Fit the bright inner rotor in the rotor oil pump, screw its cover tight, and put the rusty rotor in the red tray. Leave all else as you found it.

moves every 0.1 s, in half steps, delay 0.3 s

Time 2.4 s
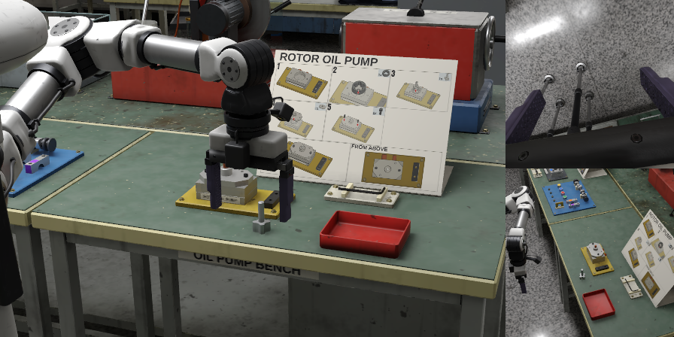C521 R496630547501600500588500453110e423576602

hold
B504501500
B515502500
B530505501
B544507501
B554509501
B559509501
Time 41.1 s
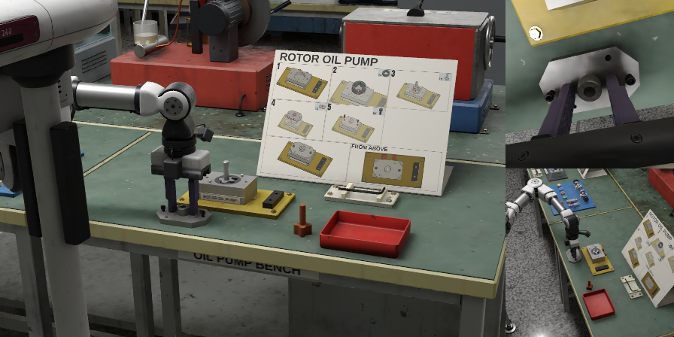C521 R461671644500600500593500463037e371607649

hold
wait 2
R500478500
R500452500
R501420502
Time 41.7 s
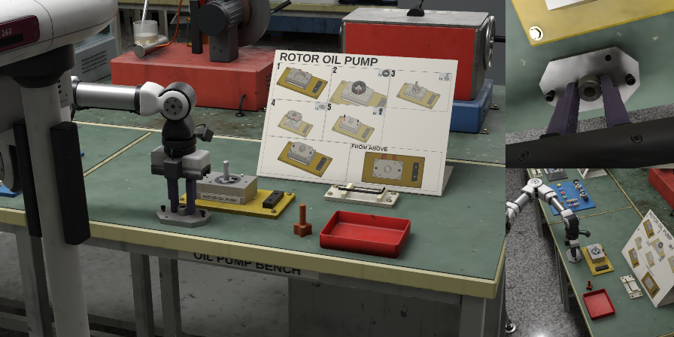C521 R461671644500600500593500463026e371607649

R501402502
R509402509
R517416518
R533440533
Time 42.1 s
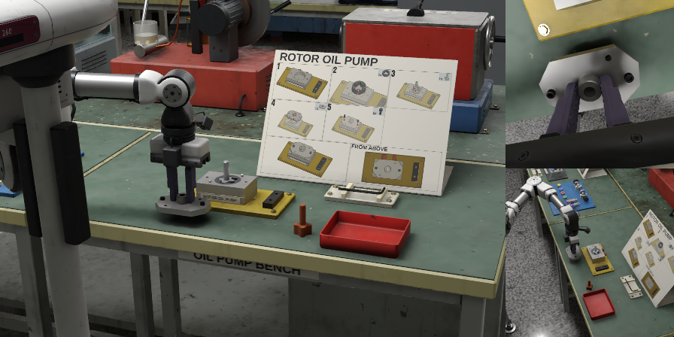C521 R461662644500600500593500463026e370603648

R547462549
R563482565
R572496574
R566504566
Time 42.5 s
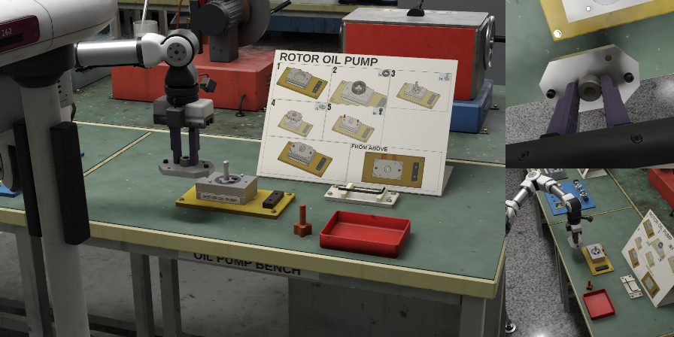C521 R465644648500600500593500463026e374594649

R550506552
R530514532
R515520517
R505516506
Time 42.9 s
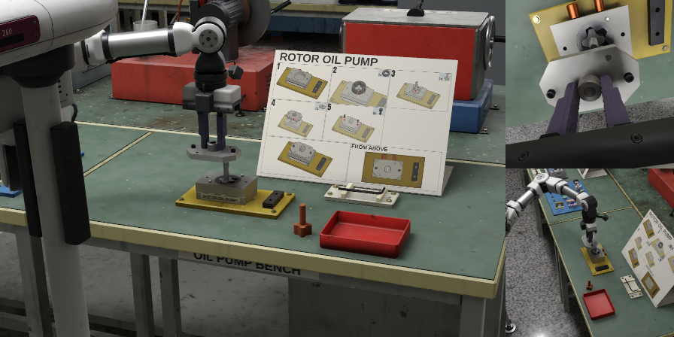C521 R479642662500600499593500463026e389593653

hold
hold
hold
hold
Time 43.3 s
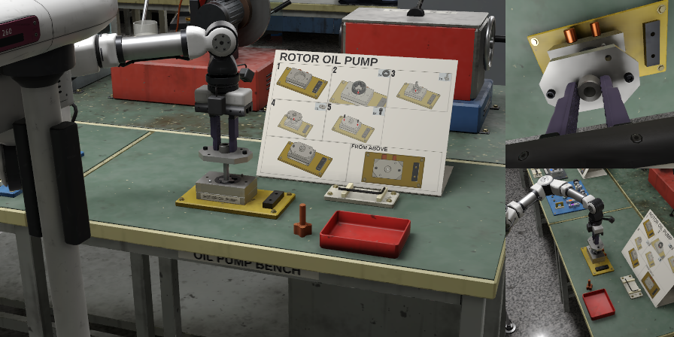C521 R483646666500600500593500463026e393595655

R499502498
R499506498
R500510500
R500510500
R500510500
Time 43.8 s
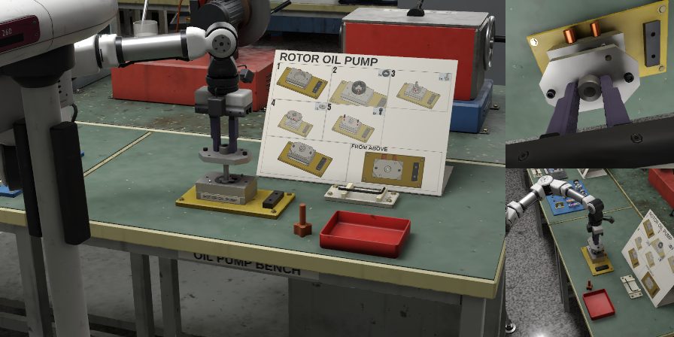C521 R483646666500600500593500463026e393595655

R499510498
R499510498
R500510500
R500510500
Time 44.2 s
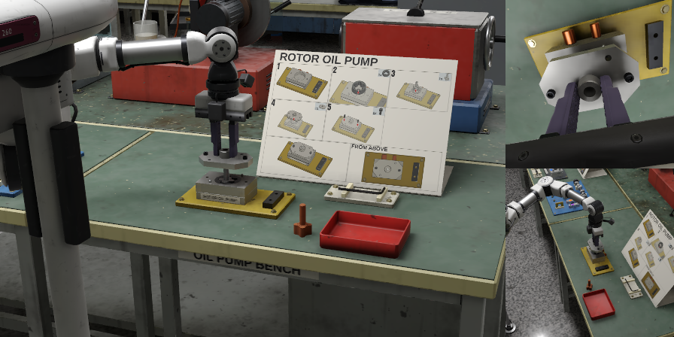C521 R483649666500600500593500463026e393597655

R500508500
R500508500
R500508500
R500510500
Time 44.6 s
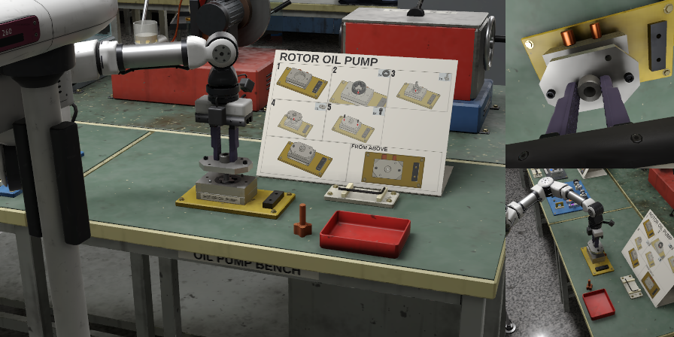C521 R483651666500600500593500463026e393598655

R500510500
R499510498
R499510498
R500510500
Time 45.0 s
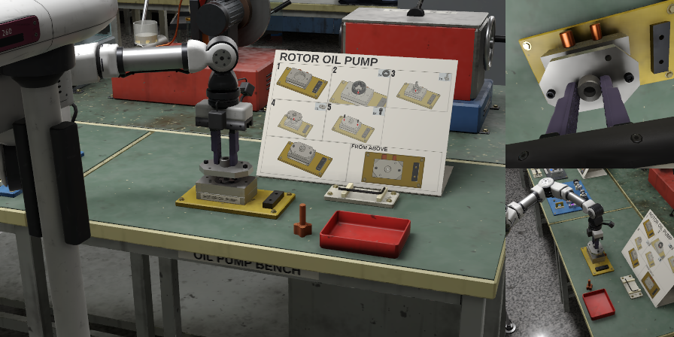C521 R483653666500600500593500463026e393599655

R500510500
R500508500
R500508500
R500508500
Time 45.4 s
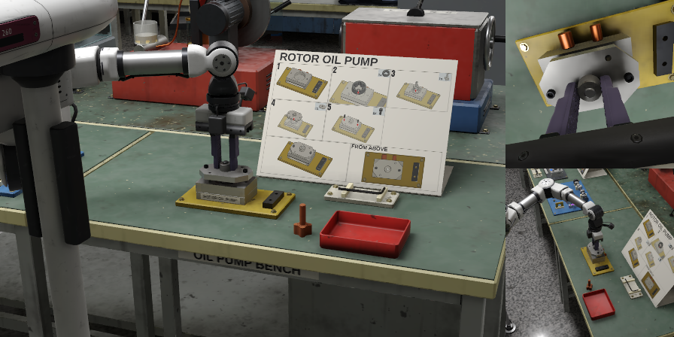C521 R483656666500600500593500463026e393600655

R500508500
hold
R500504500
hold
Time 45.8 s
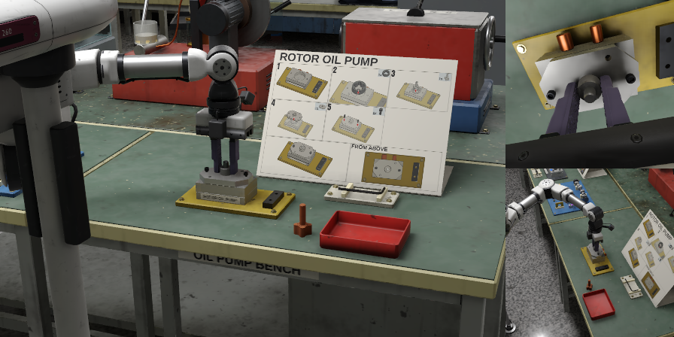C521 R483658666500600500593500463026e393601655

hold
R500498500
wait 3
R500500500500500500510
R500500500500500500507
hold
hold
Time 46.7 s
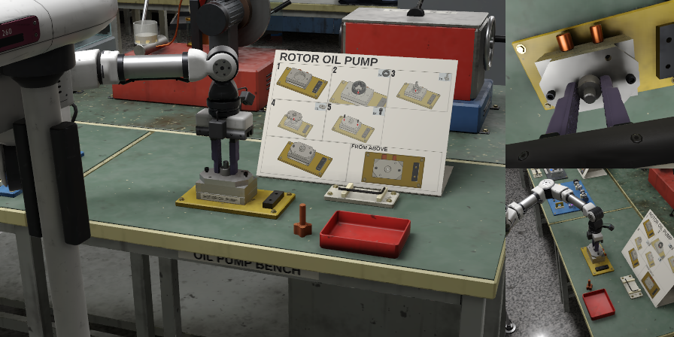C521 R483658666500600500593500463026e393601655

R500494500
R500480500
R498466501
R495456504
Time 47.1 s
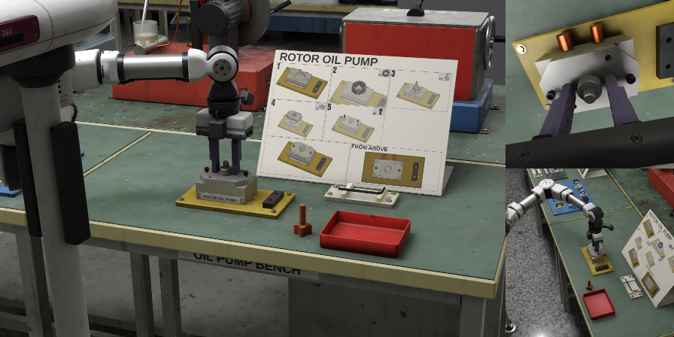C521 R483658666500600500593500463035e393601655

R489458510499500503482
R476468520
R468486526500500500500
R463502530
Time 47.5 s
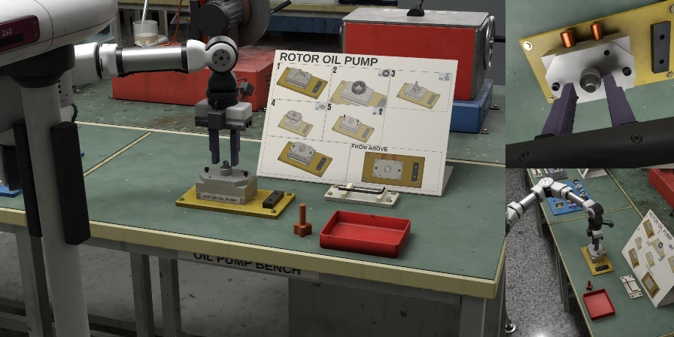C521 R483653666500600500593500463033e392598655

R470518525
R481536516
R490544507
R497540504500498500500
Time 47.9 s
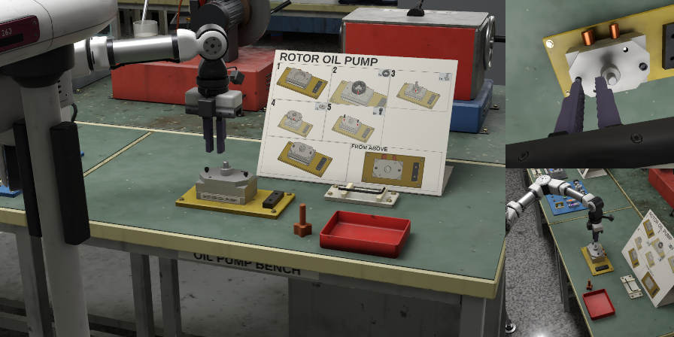C521 R477648672500600500593500463015e388597654

R496528502
R490514502
R484504494
R479500470
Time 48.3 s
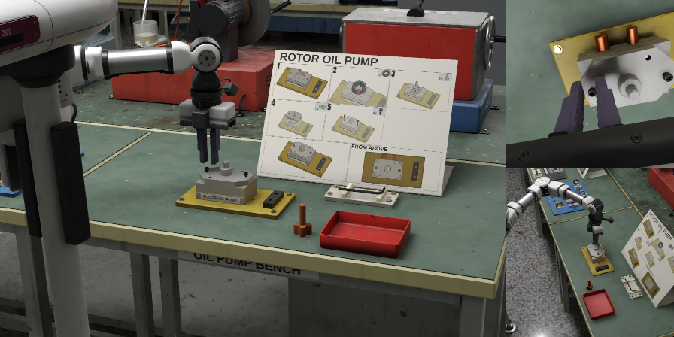C521 R474655674500600500593500463015e386601654

R482500451
R497498460
R517498490
R530500526
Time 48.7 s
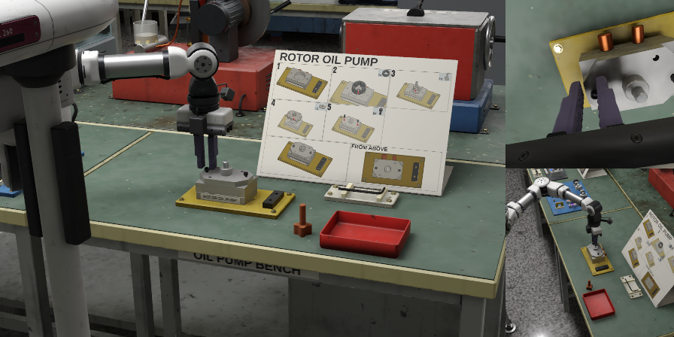C521 R472658672501600500593499464016e383601653

R518502544
R502502537
R483502510
R472500473
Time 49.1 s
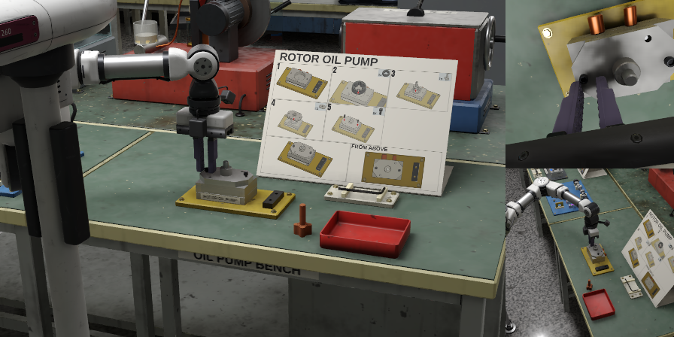C521 R473657669499600500593501464016e384601653

R481498454
R498500463
R518500492
R528502527
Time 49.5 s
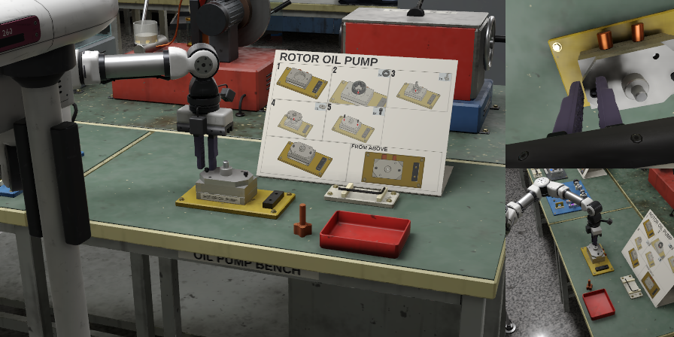C521 R473658673500600500593500464016e383601653

R519502546
R504500538
R482500508
R472500473
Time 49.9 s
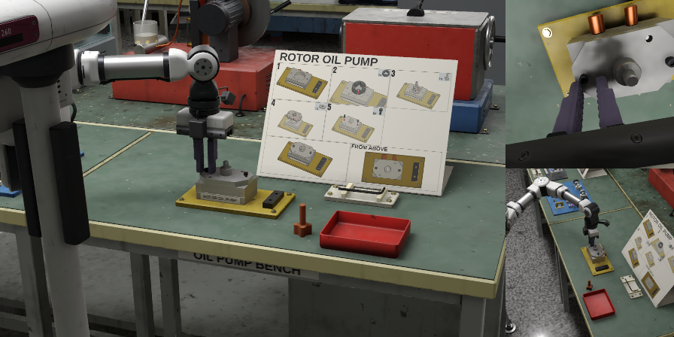C521 R472658668499600500593501464016e384601653

R481500454
R498500463
R517500490
R528500527
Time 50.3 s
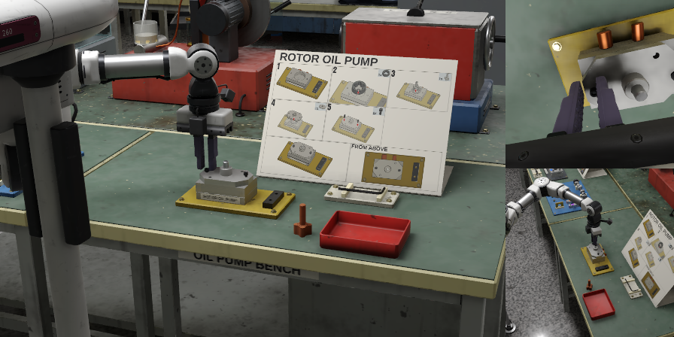C521 R472658673500600500593500464016e383601653

R519502546
R502502539
R483502510
R472500473
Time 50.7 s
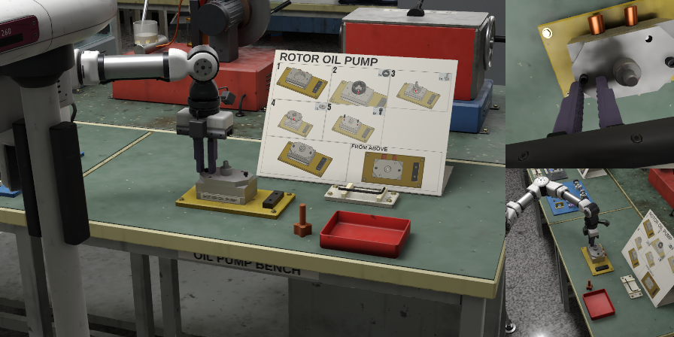C521 R473658669499600500593501464016e384601653

R481500454
R498500463
R517500490
R528502527
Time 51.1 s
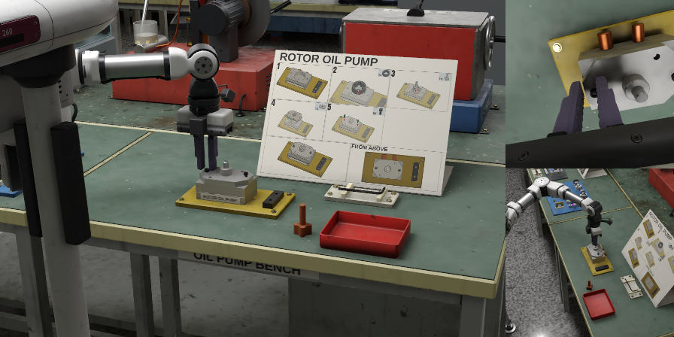C521 R473658673500600500593500464016e383601653

R519502546
R504502542
R483502510
R472500473
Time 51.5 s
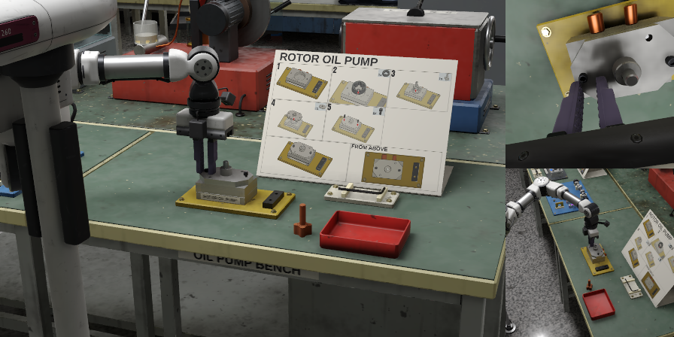C521 R473658669499600500593501464016e384601653

R481498454
R498498463
R517500490
R528502527
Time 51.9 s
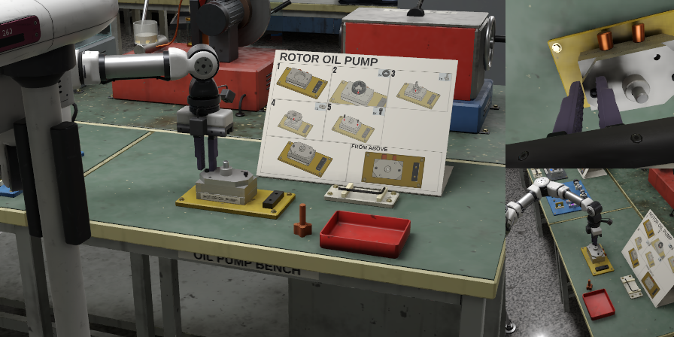C521 R473658673500600500593500464016e383601653

R523502544
R511502533
R499502516
hold
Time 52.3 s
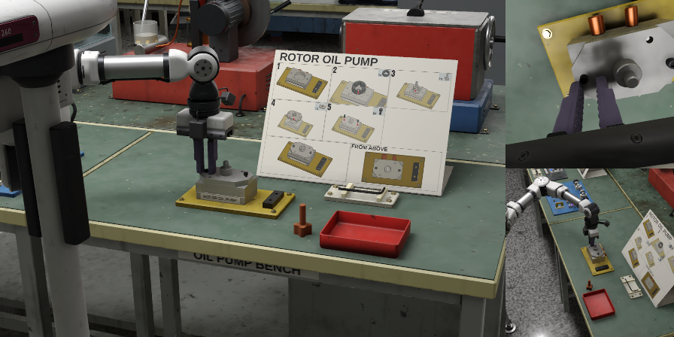C521 R473658669499600500593501464016e384601653

hold
hold
R500482500
R500462500
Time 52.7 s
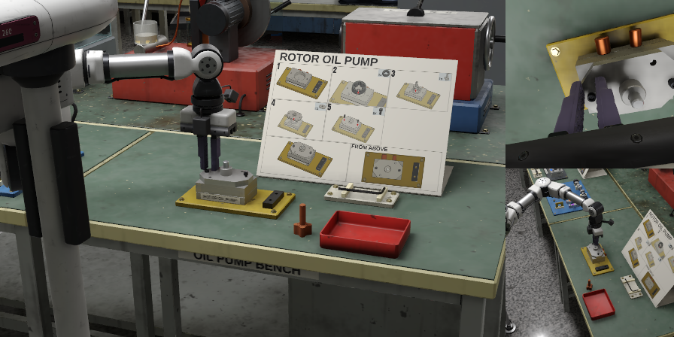C521 R474658674499600500593500464015e386601654

R504452498
R513454494
R528466489
R545482483
